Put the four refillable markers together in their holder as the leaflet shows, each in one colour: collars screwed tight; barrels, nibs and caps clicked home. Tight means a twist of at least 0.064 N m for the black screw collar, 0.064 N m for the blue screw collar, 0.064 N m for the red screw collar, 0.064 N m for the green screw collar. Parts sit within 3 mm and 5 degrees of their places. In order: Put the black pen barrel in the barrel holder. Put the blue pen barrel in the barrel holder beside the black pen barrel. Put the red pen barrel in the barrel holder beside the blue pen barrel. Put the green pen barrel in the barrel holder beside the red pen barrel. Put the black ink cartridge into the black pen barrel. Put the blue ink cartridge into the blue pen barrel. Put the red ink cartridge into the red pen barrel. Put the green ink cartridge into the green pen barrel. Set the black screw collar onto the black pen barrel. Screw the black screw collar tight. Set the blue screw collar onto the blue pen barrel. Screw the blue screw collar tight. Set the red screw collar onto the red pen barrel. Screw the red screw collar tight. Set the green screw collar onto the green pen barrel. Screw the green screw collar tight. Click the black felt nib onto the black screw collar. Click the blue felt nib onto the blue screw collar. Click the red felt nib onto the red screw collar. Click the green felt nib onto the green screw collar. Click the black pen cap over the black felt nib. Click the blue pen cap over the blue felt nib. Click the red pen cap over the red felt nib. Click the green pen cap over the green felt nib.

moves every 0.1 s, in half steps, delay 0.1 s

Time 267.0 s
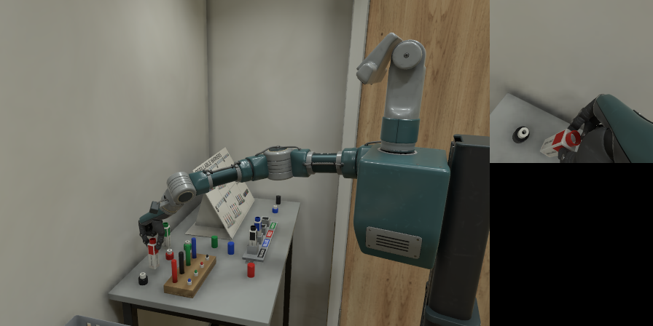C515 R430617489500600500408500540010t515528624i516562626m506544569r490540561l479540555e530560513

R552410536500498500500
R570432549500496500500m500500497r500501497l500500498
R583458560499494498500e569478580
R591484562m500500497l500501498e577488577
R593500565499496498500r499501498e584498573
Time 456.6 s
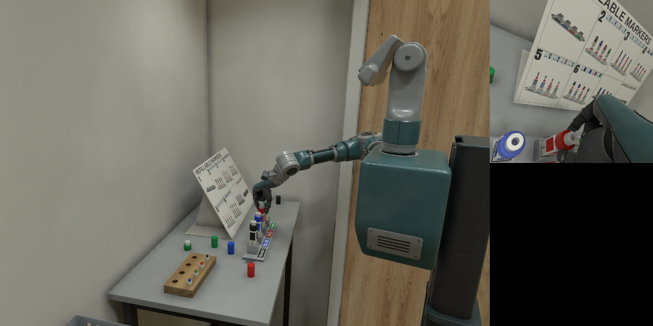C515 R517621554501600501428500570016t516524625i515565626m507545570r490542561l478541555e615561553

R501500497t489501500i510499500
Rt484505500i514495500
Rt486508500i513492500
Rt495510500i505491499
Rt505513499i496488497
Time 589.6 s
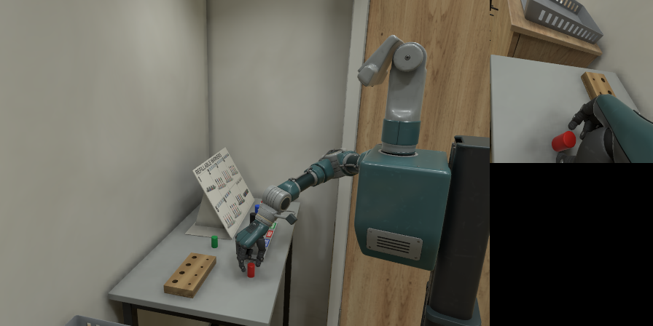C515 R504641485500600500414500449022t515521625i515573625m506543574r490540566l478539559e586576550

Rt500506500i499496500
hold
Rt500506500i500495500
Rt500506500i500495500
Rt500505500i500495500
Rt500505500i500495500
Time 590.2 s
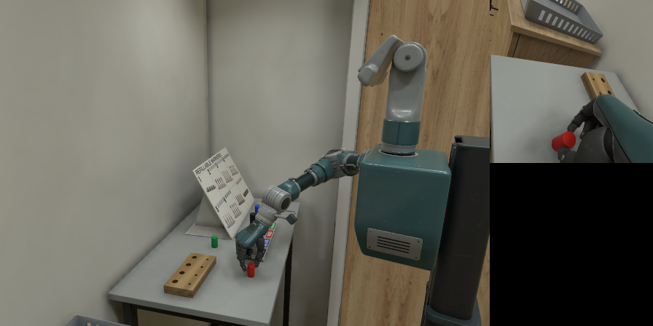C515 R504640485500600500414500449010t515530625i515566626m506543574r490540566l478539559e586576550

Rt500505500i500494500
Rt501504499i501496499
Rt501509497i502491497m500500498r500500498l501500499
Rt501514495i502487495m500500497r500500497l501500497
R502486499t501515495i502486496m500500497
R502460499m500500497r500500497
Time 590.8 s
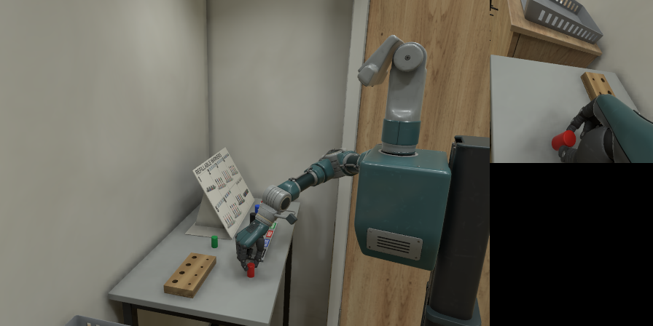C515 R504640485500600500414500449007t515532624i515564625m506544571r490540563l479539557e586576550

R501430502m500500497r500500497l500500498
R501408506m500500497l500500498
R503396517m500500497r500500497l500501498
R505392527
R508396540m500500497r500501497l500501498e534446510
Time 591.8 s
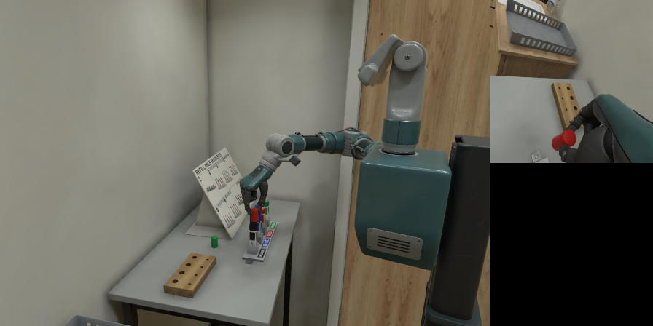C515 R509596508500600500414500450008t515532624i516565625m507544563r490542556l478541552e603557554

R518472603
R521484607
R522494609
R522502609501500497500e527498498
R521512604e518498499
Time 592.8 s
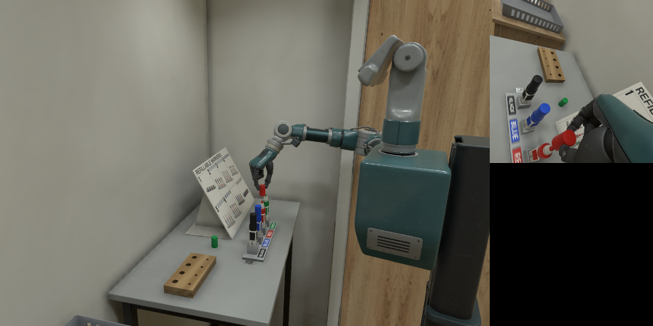C515 R517602554502600500414501449008t515532624i516565625m507545563r490542556l478542551e615558553

hold
hold
hold
R502502496499500503500
R501506497499500505500
R502510499499500505500
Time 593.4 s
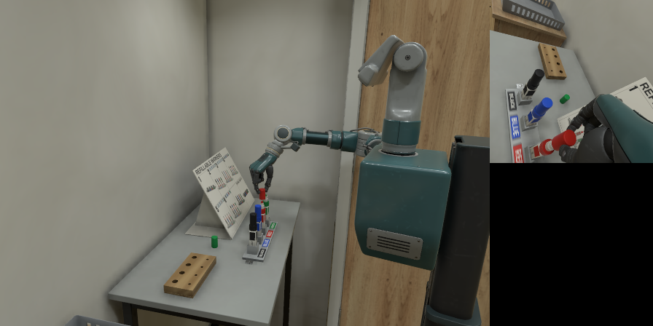C515 R517603554500600499414500449008t515532624i516565625m507545563r490542556l478542551e616558553

R501510497499500505500
R502510496498500504500
R501510497t502513496i502485495r500501499l500500499
R501510497
R500510496
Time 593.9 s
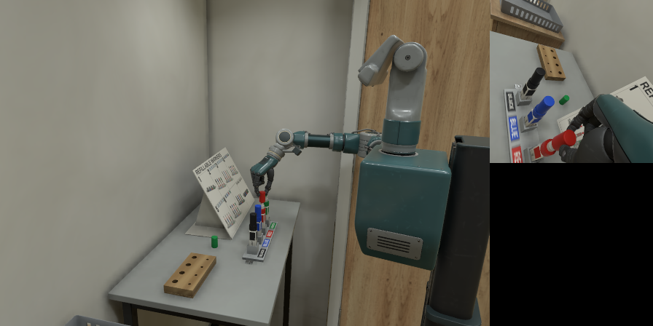C515 R517606554497600498414497449008t516532624i515564625m507545563r490542556l478542551e617559553

R501510497
R501510497
R501510497
R500508496
R501508497
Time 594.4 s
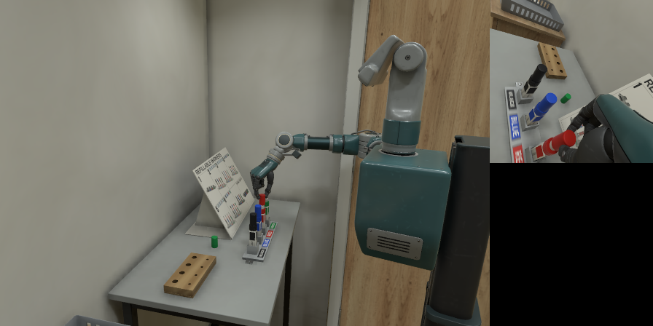C515 R517609554497600498414497449008t516532624i515564625m507545563r490543555l478542551e617560553

R502508496
R502508496
R501498497
R502498499
hold
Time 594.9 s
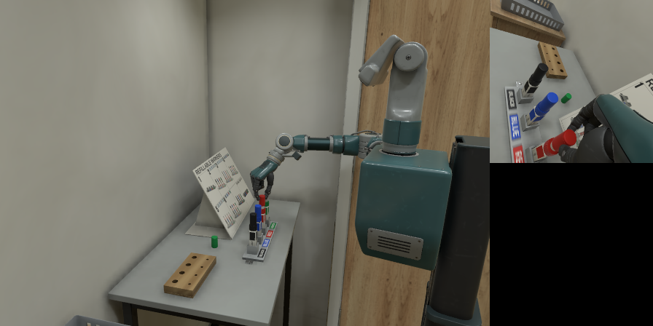C515 R517609554497600498414497449008t516532624i515564625m507545563r490543555l478542551e617560553

hold
hold
R501500497
hold
R501498497
R501496497
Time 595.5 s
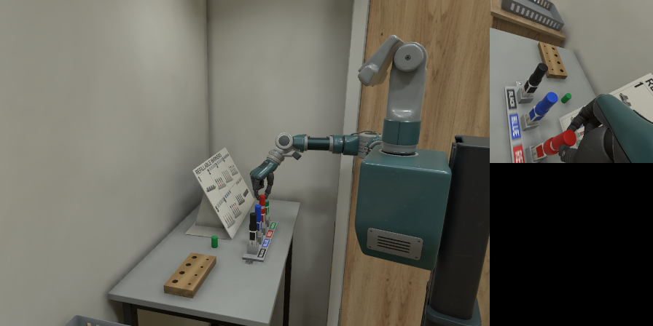C515 R517609554497600498414497449008t516532624i515564625m507545563r490543555l478542551e617560553

R501500497
R501504497
R502508496
R502508496
hold
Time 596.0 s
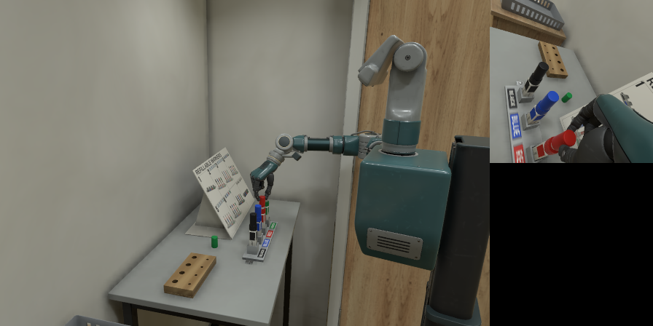C515 R517611554497600498414497449008t516532624i515564625m507545563r490543555l478542551e617561553

hold
hold
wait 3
R500498496
hold
hold
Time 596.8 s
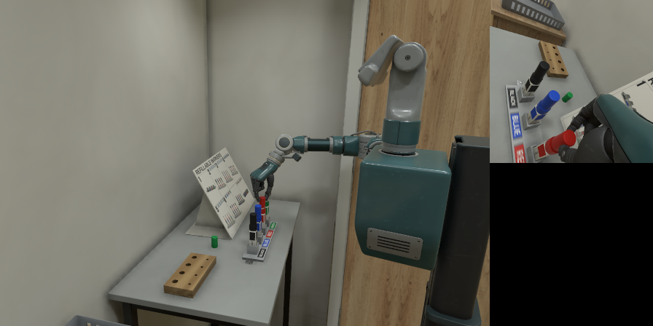C515 R517611554497600498414497449008t516532624i515564625m507545563r490543555l478542551e617561553

hold
Rt501517494i503483494r500501501l501500501
R501500497t502526490i505474490r500500501
R501506497t502529488i505471488
R501512497t504529488i500470486
R501516497t511527488r500501499
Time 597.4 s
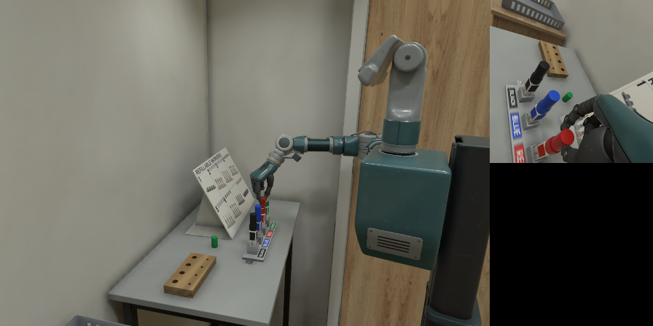C515 R517612554497600498414497449005t507534623i519563625m507545563r490543556l478542551e617561553

R501516497t515528488l500500499
Ri505473488
hold
R503514498
hold
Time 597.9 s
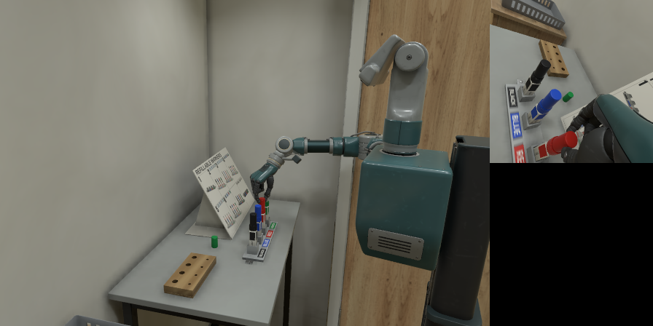C515 R517612554497600498414496449007t511531624i515562625m507545563r490543556l478542551e617561553

R503512498t509524491i503480492
R503506498t503508498i501493498
R502500499t500499500i500501500
R501500497t500498500
R501500497t500498500i500501500
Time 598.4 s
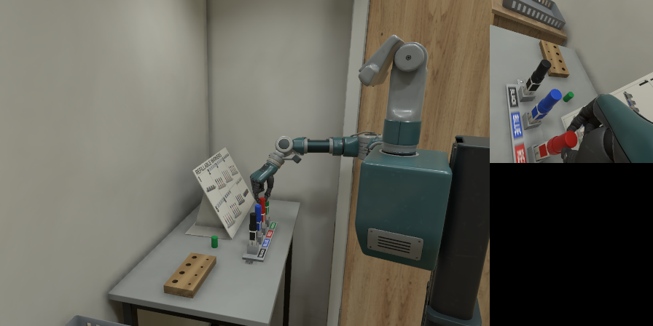C515 R517612554497600498414497449011t511529624i515565625m507545563r490543556l478542551e617561553

Rt500498500i500501500
R502494496t501493500i500505500m500500502r500499501l500499501
R502474496t503491500i500510500m500499505r500499502l501497503
R498450492i500508500m500500506r500498506l500499504
R478440471500506500500i500503500m500500506r500499504l501499503
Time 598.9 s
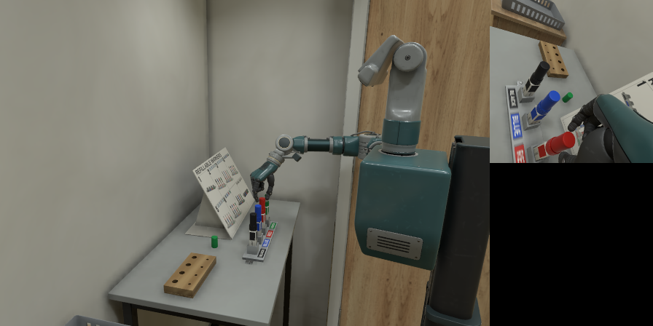C515 R516606553497600498414497450024t514520624i515574625m507544569r490541560l478540554e617560553

R458448446502514499500t502499500m500500506r500499506l501500505
R441470426503518498500r500499505
R432492419502520496500l500500504e446490507
R427512423501520497500
R422524430502520499500r500500501
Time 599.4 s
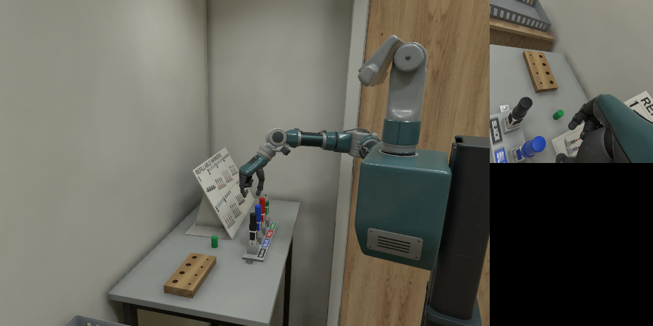C515 R500602535500600500407500465024t515520624i515573625m507544574r490540565l479539559e605558554

R420542446500518500500m500500501
R419554460500514500500
R425568480
R430578493503504501500
R436582506
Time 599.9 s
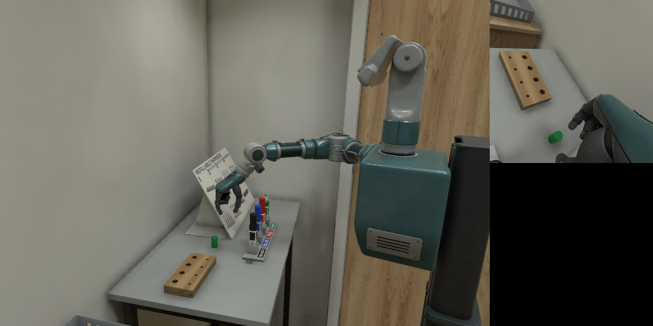C515 R481617528501600500404500473024t515520624i515573625m507544574r490540566l478539559e585564552

R442580512501502502500
R460570511e460528484
R478554506
R493528504
R500510500
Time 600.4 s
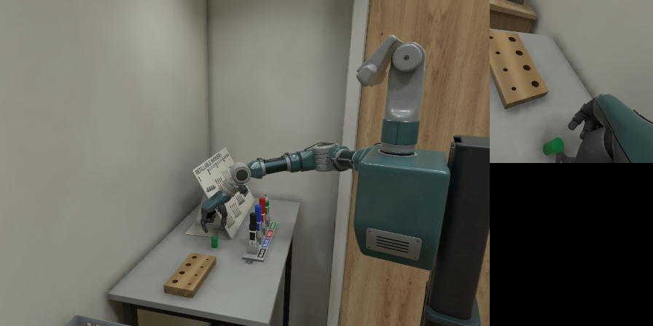C515 R472632531500600500404500473024t515520624i515573625m507544574r490540566l478539559e575570548

hold
hold
R503516498
R503534498
R503542498
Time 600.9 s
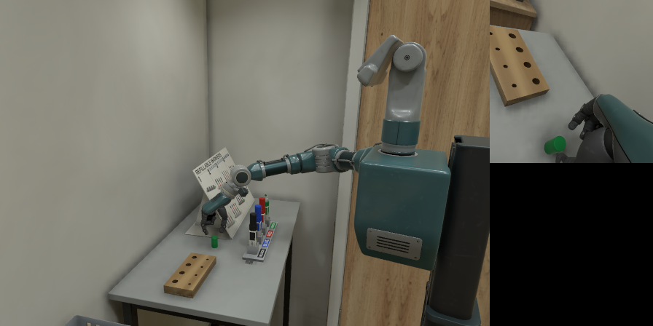C515 R472636531500600500404500473024t515520624i515573625m507544574r490540566l478539559e575572548

R501534497
R501520497
hold
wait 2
Rt500504500i500496500
hold
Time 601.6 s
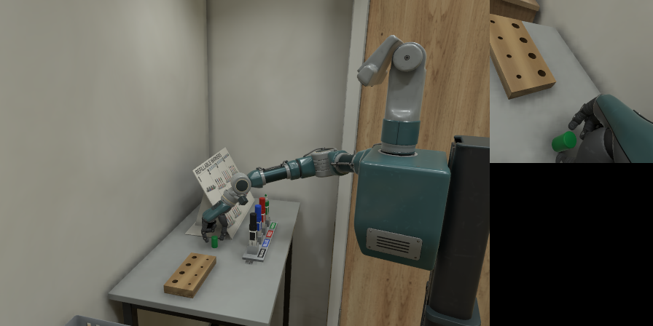C515 R472641531500600500404500473024t515520624i515573625m507544574r490540566l478539559e575575547

Ri500496500
Rt500503500i500496500
Ri500496500
Rt500503500i500496500
Rt500503500i500496500
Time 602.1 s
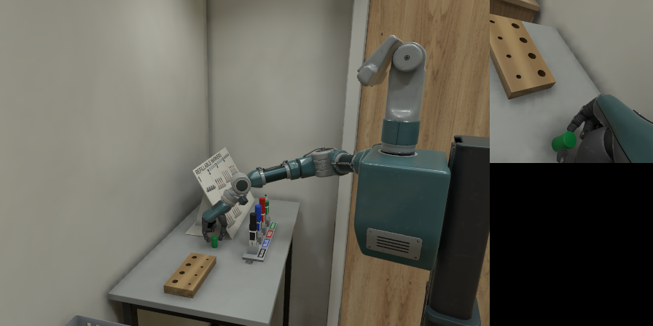C515 R472641531500600500404500473015t515525624i515566625m507544574r490540566l478539559e575575547

Ri500496500
Rt500503500i500496500
Rt499503500i500496500
Rt500502500i500498499
Rt500507498i501493497m500500498r500500498l500500499
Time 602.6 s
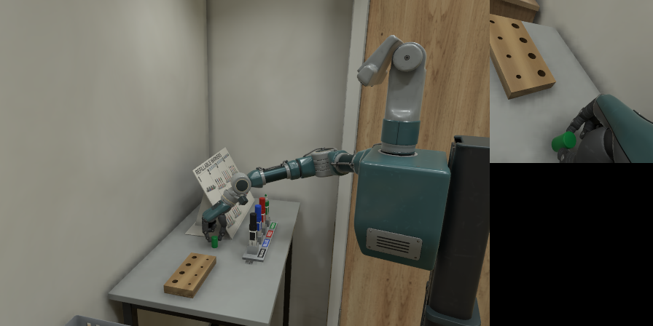C515 R472641531500600500404500473011t515527624i515563626m507544574r490540566l478539559e575574547

Rt501512497i502488496m500500497r500500497l501500497
Rt501513496i502488496
R502486496t501513496i502488496m500500497r500500497l501501497
R503464498i502488496m500500497r500500497
R505436497m500500497l500500498
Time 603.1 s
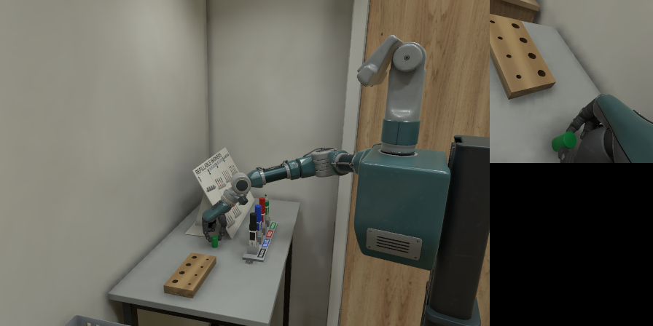C515 R472639531500600500404500473009t515529624i516561625m507544571r490540562l479540556e576573548

R509416495m500500497r500500497l500500498e513464511
R513400494e512454512
R516396500t502513497m500500497r500501497l500501498e516452511
R525400506
R536406518m500500497l500501498
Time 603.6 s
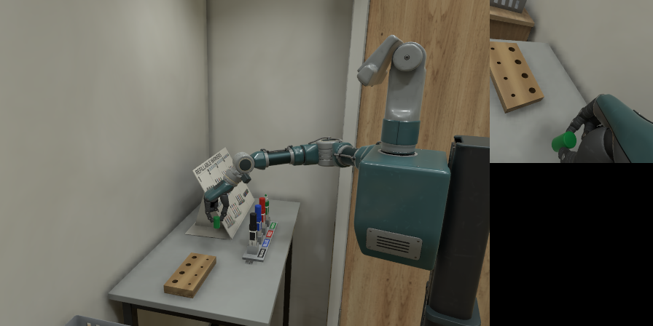C515 R476614531499600500404500473009t515529624i516561625m507544566r490541558l479541553e580562551

R550420533m500500497r499501499
R561438547
R570460558
R574478565m500501499r500501499l500501499
R577492565
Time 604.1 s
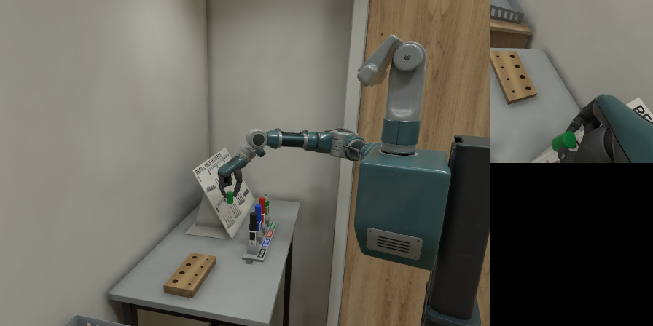C515 R490600543499600500404499473009t515529624i516561625m507544563r490542557l478541551e597558554

R577498565e568498501
R576498566e564494498
R575498569
R577500568
R576500566501500497500
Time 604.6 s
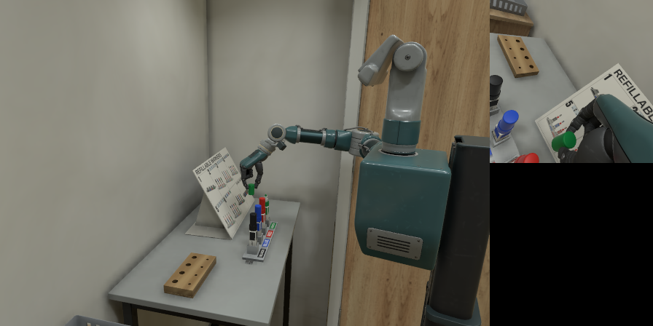C515 R510599561499600500404499473010t515529624i516561625m507545562r490542556l478542551e614558553

R561504554
R541516536
R522518517
R509510504
hold
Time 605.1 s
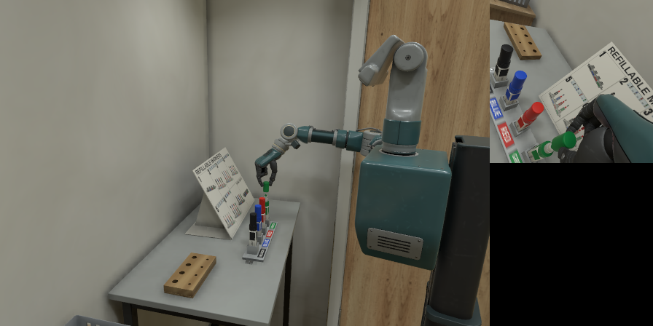C515 R522602572500600500404500473010t515529624i516561625m507545562r490542556l478542551e620558552

R501498497
hold
R501500497
R498504497
R498506497
R498506497
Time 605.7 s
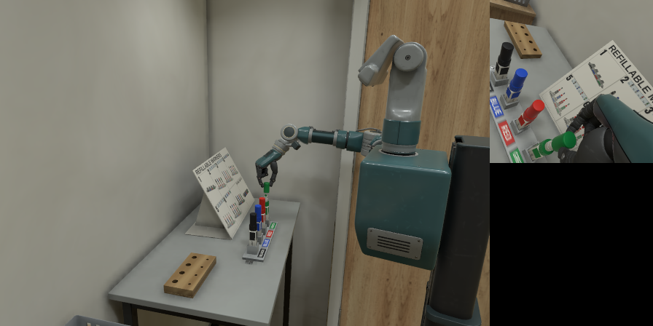C515 R521603572501600500404501473010t515529624i516561625m507545562r490542556l478542551e620559552

R498506497
R498506497
R500508496
R500510496
R501510497
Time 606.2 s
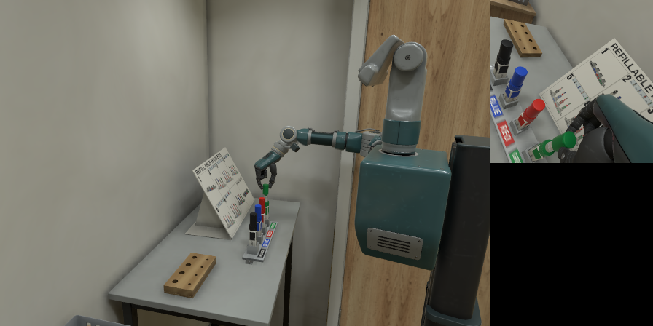C515 R521605572501600500404501473010t515529624i516561625m507545562r490542556l478542551e620559552

R501508497
R501508497
R500510496
R501510497
R501510497
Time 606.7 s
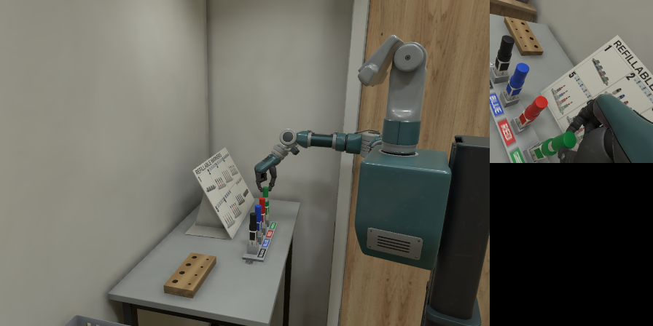C515 R521608572501600500404501473010t515529624i516561625m507545562r490542556l478542551e619560552

R502510496
R501510495
R501508497
R501498497
hold
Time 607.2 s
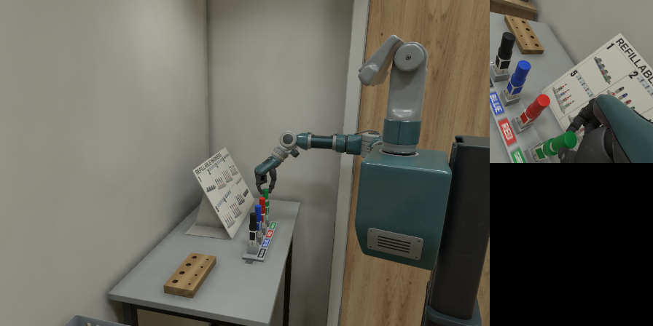C515 R521610572501600500404501473010t515529624i516561625m507545562r490542556l478542551e619560552

hold
hold
hold
hold
hold
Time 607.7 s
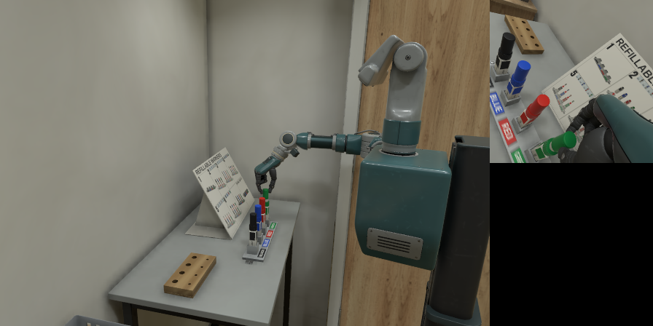C515 R521609572501600500404501473010t515529624i516561625m507545562r490542556l478542551e619560552

R502496496502500503500
R506494494504500507500t503513497r500501500
R506498494
R502504496
R499508498
R499510498
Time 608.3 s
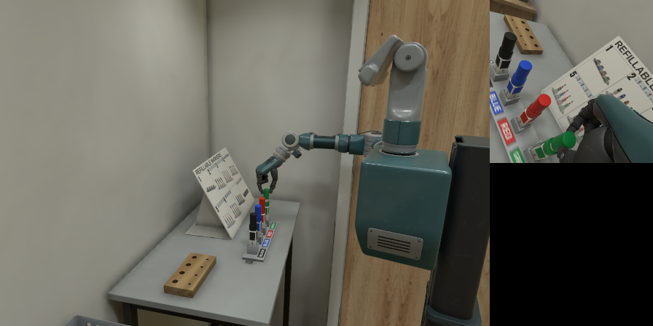C515 R521609571498600502404498473010t517529624i516561625m507545562r490543556l478542550e622560552

Rt500513496i501488497
R501498497
R501492497
hold
hold
